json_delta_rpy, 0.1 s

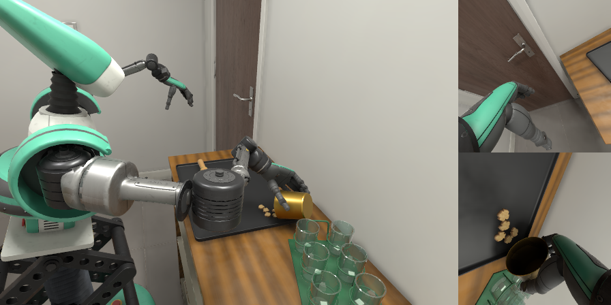R 614 -275 890, 8 -86 -51, 88 30 -36, 76, tips 16 3 125, 21 94 125, 4 93 125, -12 90 122, -27 91 108. L 504 416 1022, 0 0 -100, -100 -7 0, 96, tips 15 12 123, 21 -104 125, 4 -107 126, -13 -107 122, -28 -103 103. Base. Camera 117 -775 1387, 43 79 -44, 88 -47 2

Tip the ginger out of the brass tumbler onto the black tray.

{"right": {"position": {"x": 0.0, "y": 0.5, "z": 0.9}, "rotation": {"roll": -1.9, "pitch": -0.6, "yaw": 0.0}, "grip": 0.64}}
